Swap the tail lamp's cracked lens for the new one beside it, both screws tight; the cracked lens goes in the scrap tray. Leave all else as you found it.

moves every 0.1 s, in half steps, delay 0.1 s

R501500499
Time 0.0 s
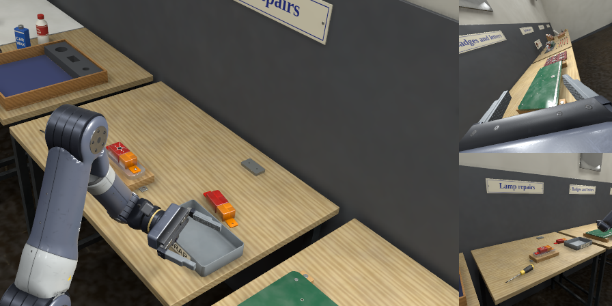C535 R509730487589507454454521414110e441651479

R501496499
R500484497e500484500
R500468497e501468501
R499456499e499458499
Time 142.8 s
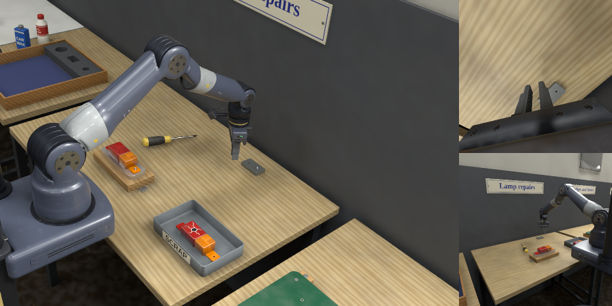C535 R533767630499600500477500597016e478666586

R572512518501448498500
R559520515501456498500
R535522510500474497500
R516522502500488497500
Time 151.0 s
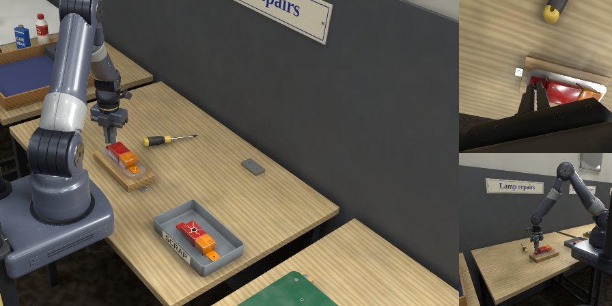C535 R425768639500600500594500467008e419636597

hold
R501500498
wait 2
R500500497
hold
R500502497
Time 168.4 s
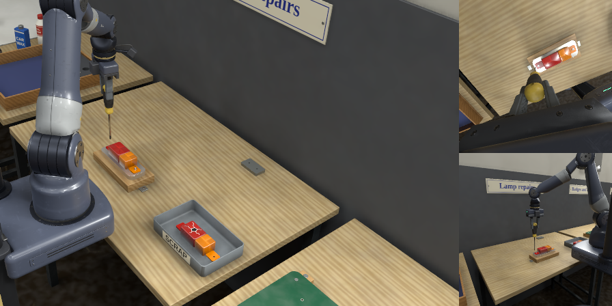C535 R423724638500600500557500418031e415617567

R499510489500494500500
R501502496500498500500
R501498498
hold
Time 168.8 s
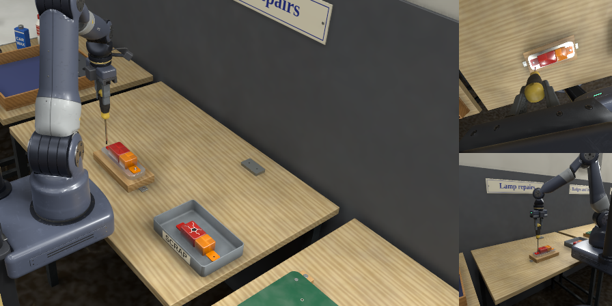C535 R422725635500600500561500421031e415617567

hold
hold
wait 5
R503500500500486500500
R506502502500470500500
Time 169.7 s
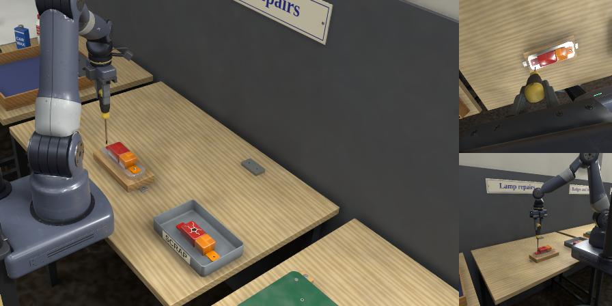C535 R422725636500600500565500424031e415617567

R512506507500448500500
R515510509500428500500
R512514507500438500500
R509516505500460500500
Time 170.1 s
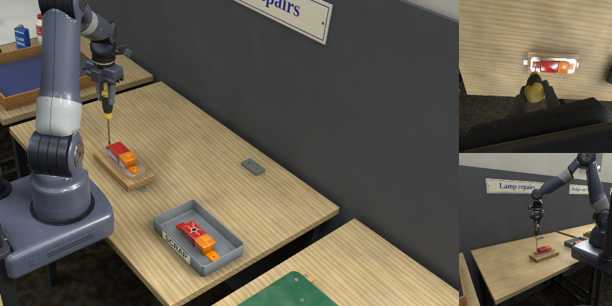C535 R425728638500600500591500458031e416618570

R504512501500480500500
R503508500500500500500
R500504497500544500500
R500504497500588500500
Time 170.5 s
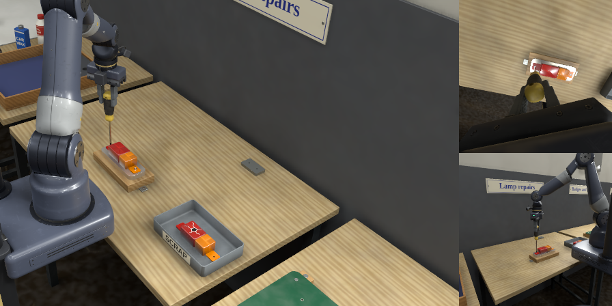C535 R425729638500600500589500454031e417619572

R498504499500610500500
R500504500500614500500
R500504500500612500500
R500504500500614500500
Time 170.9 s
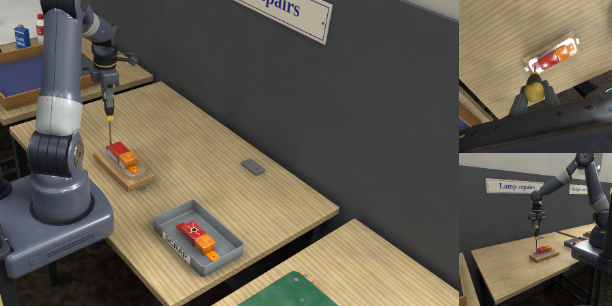C535 R425729639500600500517500401031e416619572

R501504498500614500500
R501504498500612500500
R503504500500612500500
R503504500500614500500
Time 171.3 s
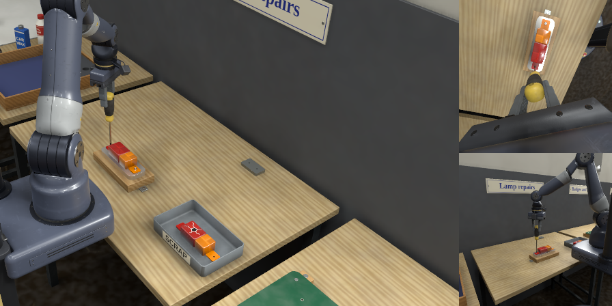C535 R425729639500600500447500415031e416619572

R503504500499614502500
R504504498500612500500
R504504498500614500500
R502504497500612500500
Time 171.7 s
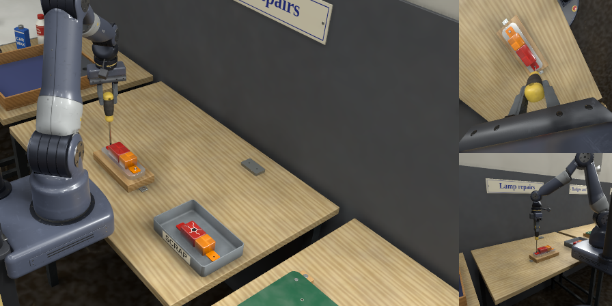C535 R425729639500600501400500494031e417619572

R502504497499612502500
R502504497499612502500
R504504495499614502500
R504504495499612502500
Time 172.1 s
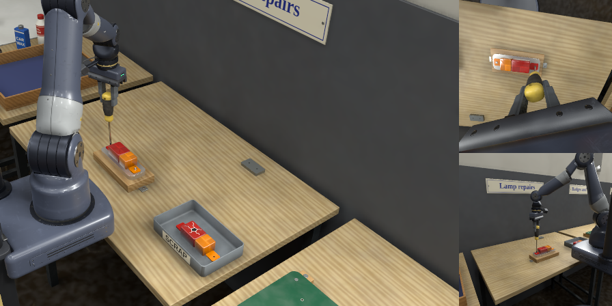C535 R426729639500600500429500570031e417619572

R502504494500612500500
R501504496500614500500
R501504496499612502500
R501504496499612502500
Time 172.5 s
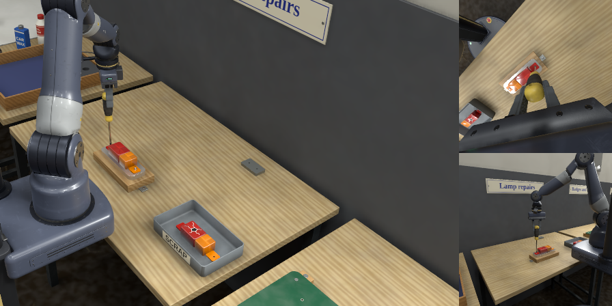C535 R426729639500600500494500600031e417619572

R499504494500614500500
R499504494500614500500
R499504494500612500500
R499504494499612502500
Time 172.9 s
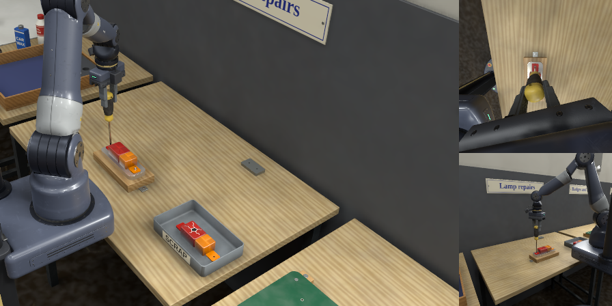C535 R426729638500600500578500563031e417619572

R498504496500612500500
R498502496500604500500
R500502497500568500500
hold
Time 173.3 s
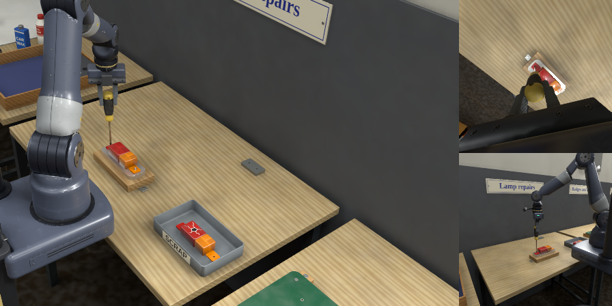C535 R426729638500600500599500510031e417619572

R500502497500506500500
hold
hold
hold
R501492498
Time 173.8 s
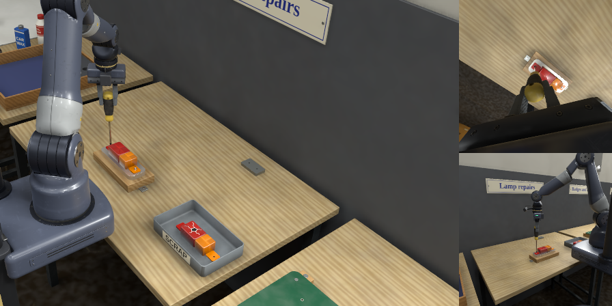C535 R425729638500600500600500508031e417619572

R501484498500492500500
R501486498500452500500
R502494497500408500500
R503498500500388500500
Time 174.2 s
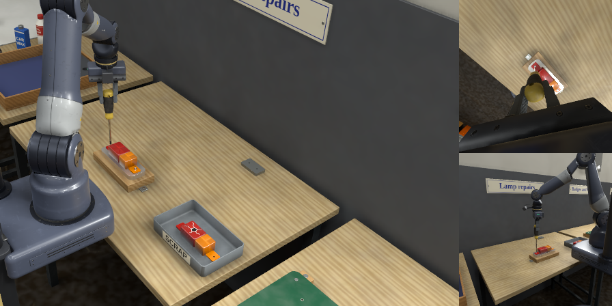C535 R426727638500600500585500553031e417619571

R503498500500386500500
R501500498500386500500
R501500498500384500500
R500498500500384500500
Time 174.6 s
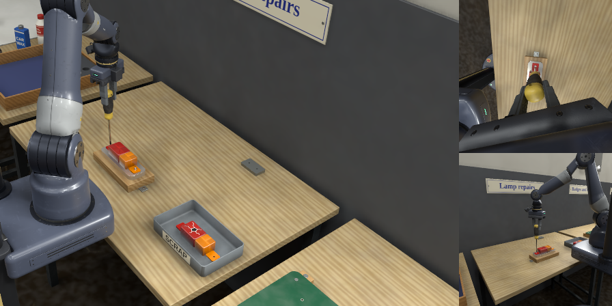C535 R426727639500600500526500597031e417619571

R500498500500384500500
R500498500502384501500
R500498500502384501500
R500498500501384498500
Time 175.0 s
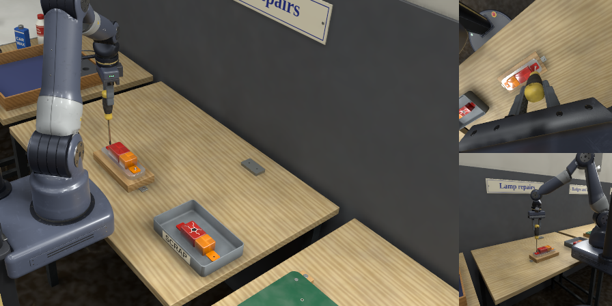C535 R426727639500600500441500581031e417619571

R498498499501384498500
R497498498500382500500
R498498496500384500500
R500498497500386500500
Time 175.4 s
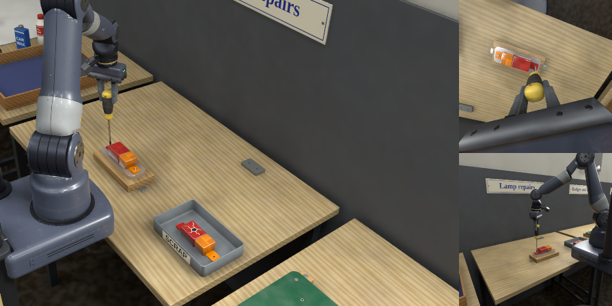C535 R425727639500600500400500496031e416619571

R500498497501384498500
R500500497501386498500
R498498496500382500500
R498498496500382500500
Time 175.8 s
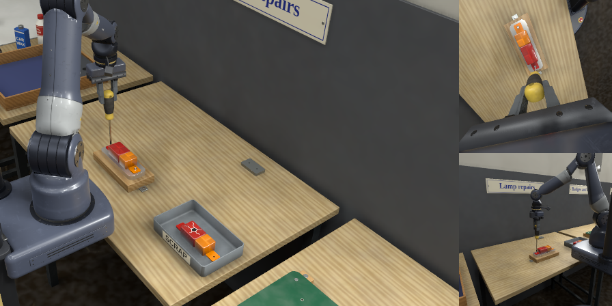C535 R425727639500600500431500427031e416619571

R501498496500386500500
R502498494501384498500
R501500496501390498500
R500498497500432500500
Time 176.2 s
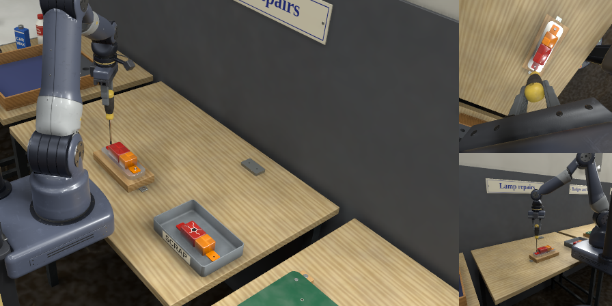C535 R425727639500600500510500400031e416619571

hold
R502498497
R501500496500500500500
hold
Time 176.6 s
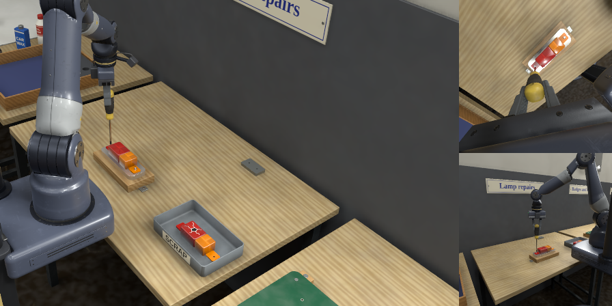C535 R425727638500600500520500402031e416619571

R501508498
R501516498502506501500
R501512498502546501500
R501504498500590500500
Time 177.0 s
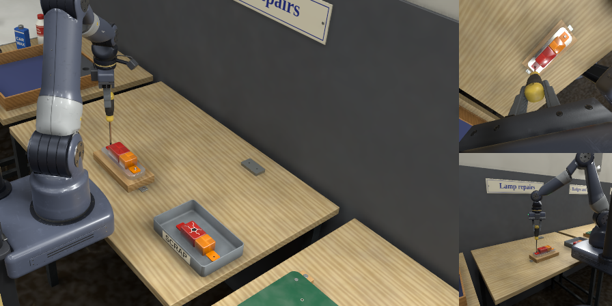C535 R425729639500600500505500400031e416619572

R501502498500608500500
R503502500500610500500
R503502500499614502500
R503502500499614502500
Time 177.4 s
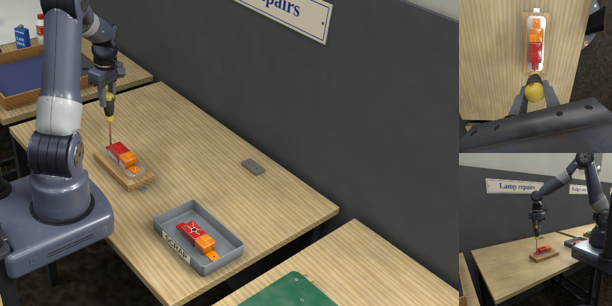C535 R425729639500600501423500437031e417619572

R501502498498612499500
R501502498498602499500
R502494497499564502500
R502486497499518502500
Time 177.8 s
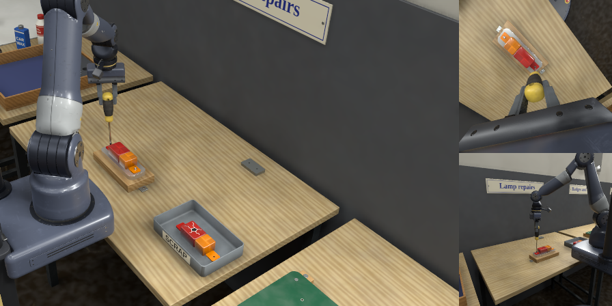C535 R425729639500600500400500490031e416619572

R501486496500458500500
R500492497501412498500
R500496497501394498500
R500498497500390500500
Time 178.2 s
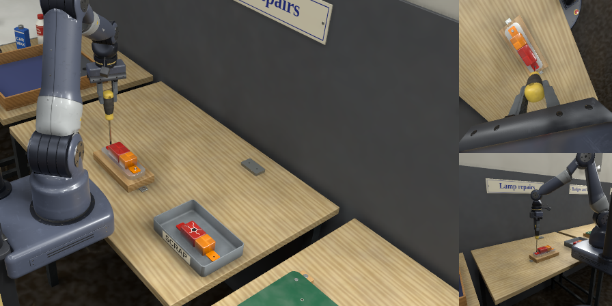C535 R425727639500600500419500441031e416619571

R499498494500388500500
R501498496501388498500
R501498496501388498500
R501500496500396500500
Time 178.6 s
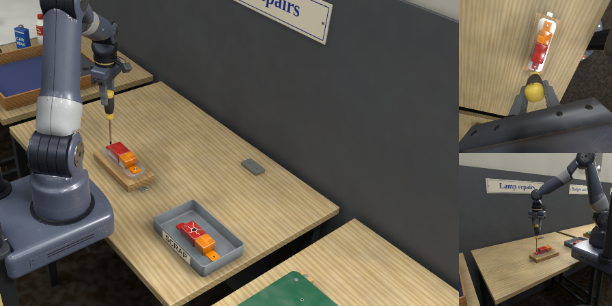C535 R425727639500600500492500400031e416619571

R501498496500438500500
R501498498500478500500
hold
hold
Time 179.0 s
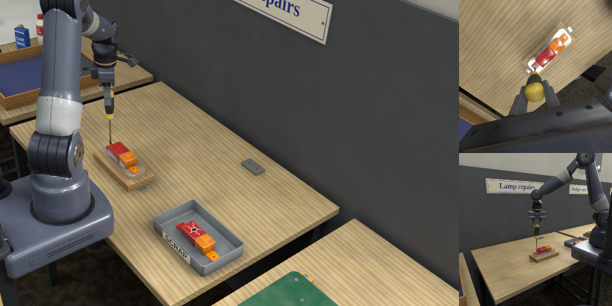C535 R425727639500600500520500402031e416619571

R502508497
R502516497500508500500
R501512498500548500500
R500504497500592500500
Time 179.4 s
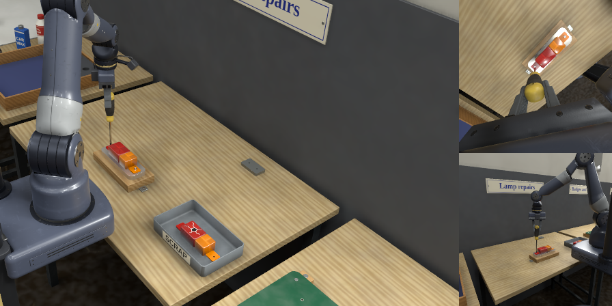C535 R425729639500600500504500400031e417619572

R500502497500610500500
R501502498500614500500
R501502498499618502500
R501504498499616502500
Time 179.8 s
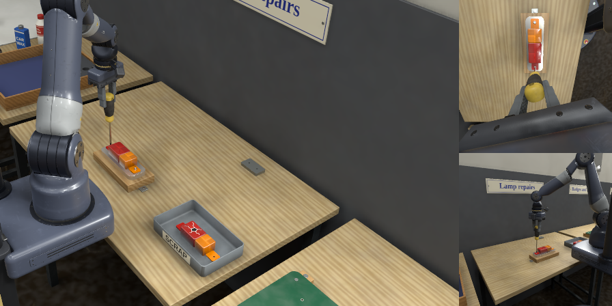C535 R425729639500600501427500431031e416619572

R501504498500616500500
R501504498499618502500
R504504498499616502500
R502504497499616502500
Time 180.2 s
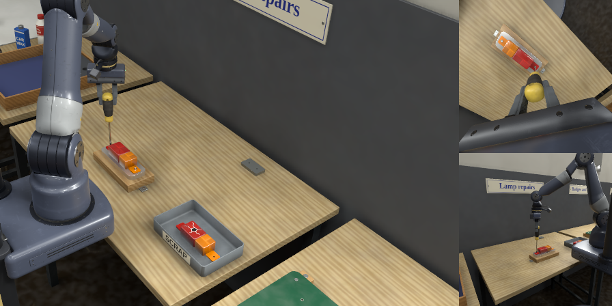C535 R425729639500600501401500511031e417619572

R502504497499618502500
R502504497497616500500
R502504497499616502500
R501504496500618500500
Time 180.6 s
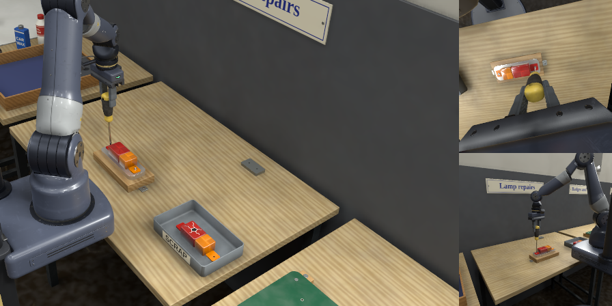C535 R426729639500600501446500584031e417619572

R501504496499616502500
R502504497499616502500
R501504496499616502500
R501504496500616500500
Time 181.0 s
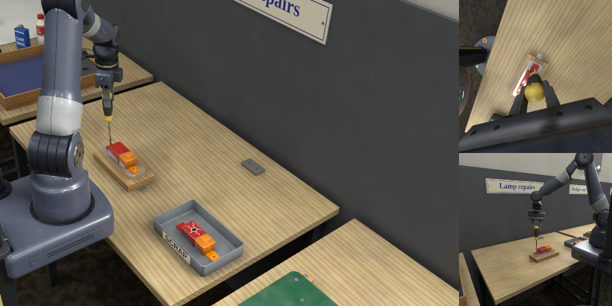C535 R426729639500600500530500595031e417619572

R501504496500616500500
R501504496499618502500
R501504496499618502500
R499502494500612500500
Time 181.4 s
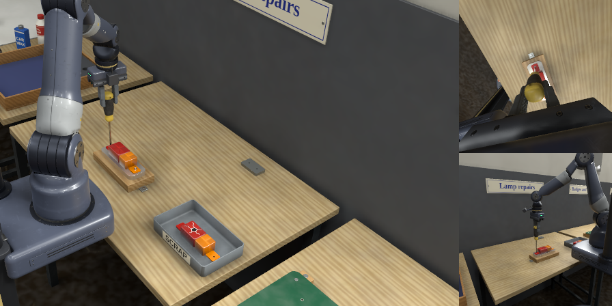C535 R426730639500600500593500538031e417619572

R498494496500568500500
R500486497500516500500
R501486498500456500500
R503494500500408500500
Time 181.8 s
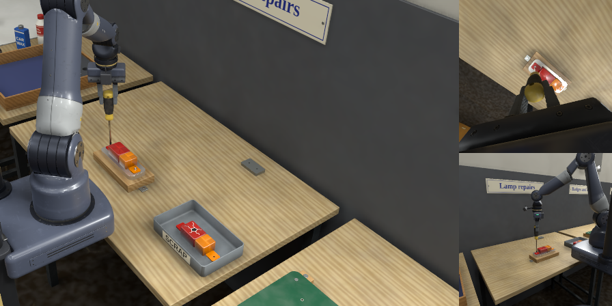C535 R426728638500600500594500533031e417619571

R503498500500388500500
R501498498500384500500
R498498499501384498500
R500498500501384498500
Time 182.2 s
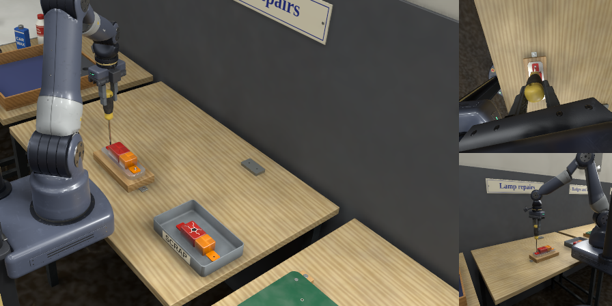C535 R426728639500600500546500589031e416619571

R501498498500384500500
R501498498500386500500
R498500499500382500500
R498498499500384500500
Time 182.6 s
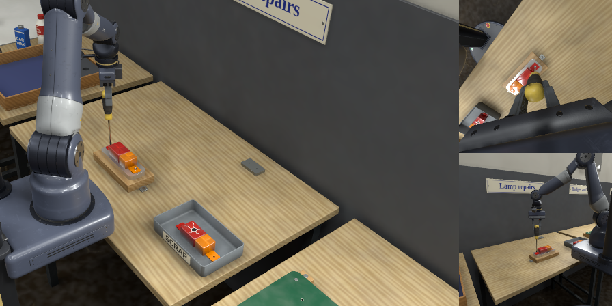C535 R426728639500600500461500592031e417619571

R500498497500384500500
R500498497501386498500
R500498497501384498500
R500498497500386500500
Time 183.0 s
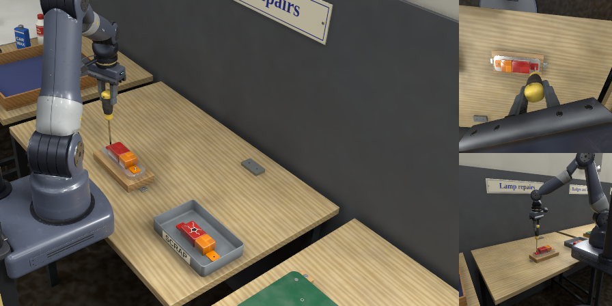C535 R425728639500600500404500528031e416619571

R500500497500386500500
R500500497501384498500
R501498496501384498500
R501498496500382500500
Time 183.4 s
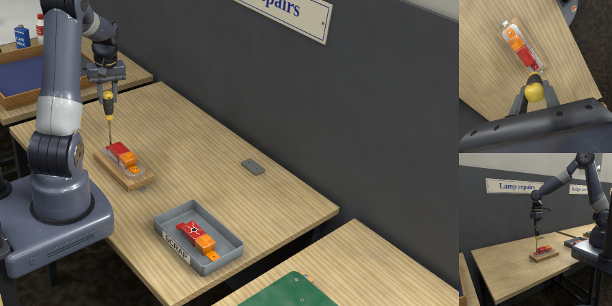C535 R425728639500600500417500444031e416619571

R501498496498384499500
R501498496501384498500
R501498496501386498500
R502498497500392500500
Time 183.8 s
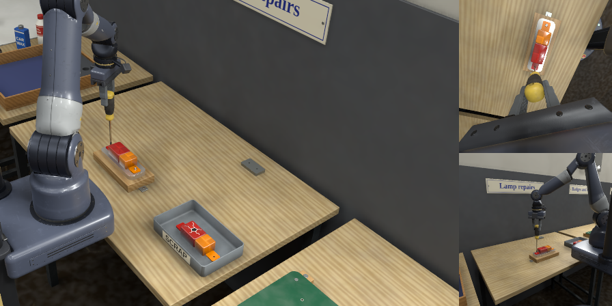C535 R425728638500600500501500400031e416619571

R501498498500434500500
hold
R500498497500496500500
hold
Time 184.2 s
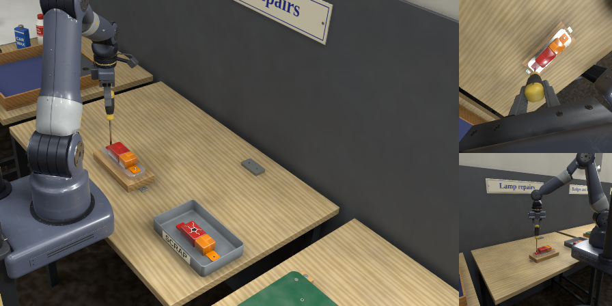C535 R425728638500600500520500402031e416619571

hold
R501508498
R501516498500508500500
R501512498502548501500
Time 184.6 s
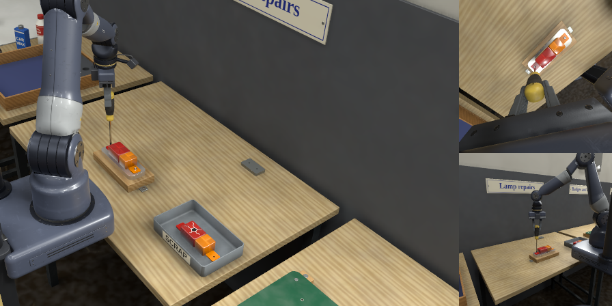C535 R425730639500600500513500401031e416619572

R501502498500592500500
R501502498500612500500
R501502498500616500500
R501504498500618500500
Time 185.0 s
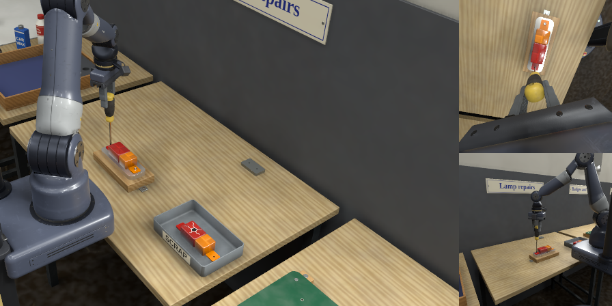C535 R425730639500600500444500417031e416619572

R501504498500616500500
R501504498500616500500
R503504500499616502500
R504504498499618502500
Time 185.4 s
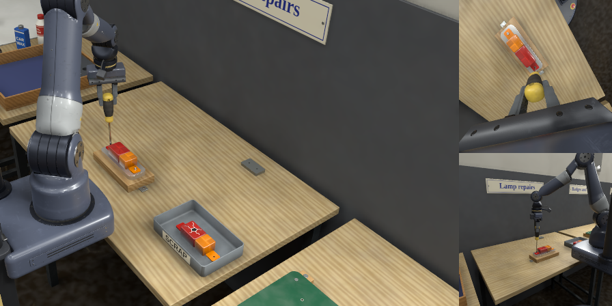C535 R425730639500600500400500490031e417619572

R502504497500616500500
R502504497500618500500
R502504497500618500500
R502504497499616502500
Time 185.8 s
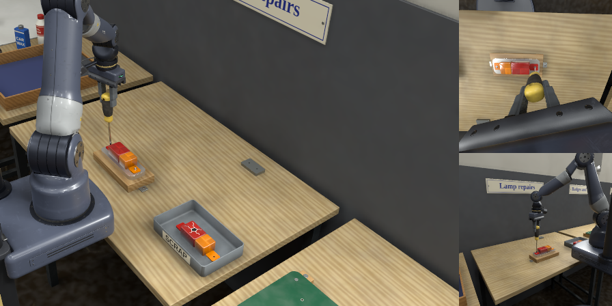C535 R425730639500600501437500578031e417619572

R502504497499616502500
R502504497499616502500
R501504496500616500500
R501504496500618500500
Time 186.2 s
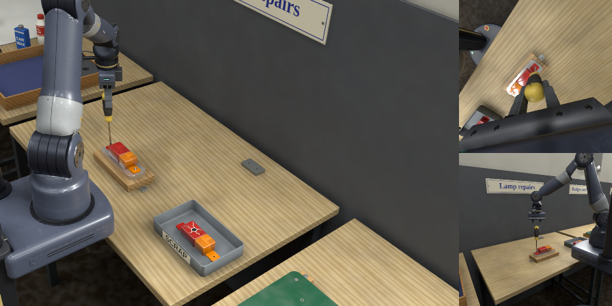C535 R426730639500600501519499598031e417619572

R501504496499618502500
R501504496499618502500
R501504496499616502500
R501504496499616502500
